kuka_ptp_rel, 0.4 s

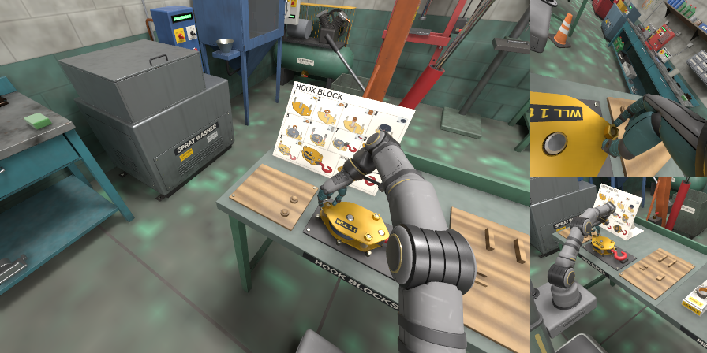R joints -24 49 -5 53 38 93 -114, 472 269 64, 0 1 -100, -66 75 1, 16, tips 13 20 104, 13 59 106, 5 37 62. Torso joints 483. Base. Camera 10 203 589, 61 38 -70, 53 -85 0

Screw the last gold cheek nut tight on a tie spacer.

PTP_REL {A1 -0.19, A2 -5.80, A3 -1.02, A4 9.67, A5 2.38, A6 -8.17, A7 4.86}
GRIP(0.0)
SET_thumb({thumb_x 0.1, thumb_y 7.6, thumb_z -0.2})
SET_index({index_x 1.1, index_y -7.6, index_z 0.1})
